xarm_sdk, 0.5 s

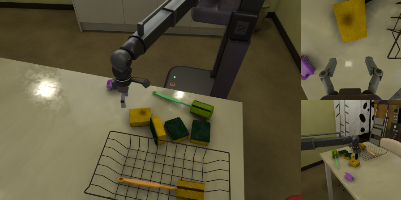R 309 894 110, -2 14 -99, -19 97 14, 60. Camera 69 1413 801, 16 -61 -77, -97 -25 0
arm.set_servo_cartesian([309.4, 893.7, 110.3, 171.9, 0.1, -169.1])
arm.set_gripper_position(728)

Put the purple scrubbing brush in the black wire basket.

arm.set_servo_cartesian([383.8, 791.8, 108.5, 177.4, 0.1, -165.1])
